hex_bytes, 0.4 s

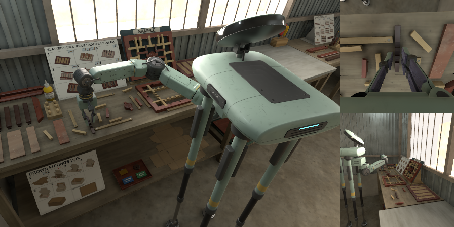R -325 812 891, 0 100 0, -87 0 -50, 21. Base. Camera 861, 7 63 77, 99 -11 0

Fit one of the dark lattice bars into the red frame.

7F47FF9128007FF80FD22800800800
